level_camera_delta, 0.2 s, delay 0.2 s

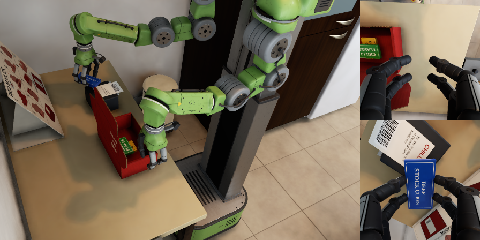R -294 928 1152, -2 100 0, -36 -1 -93, 44, tips 19 -29 146, 18 31 147, -18 30 146, -18 -30 146. L 0 887 713, -1 100 3, 49 3 -87, 30, tips 18 23 146, 18 -23 147, -18 -22 146, -18 23 147. Base. Camera 1062, 8 70 71, 99 -11 0

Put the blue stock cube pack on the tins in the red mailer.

R589500420500438498485t500514496i500479494m500479494r500520495 L500500500500500500499t500500500i500500500m500500500r500500499 B500500500
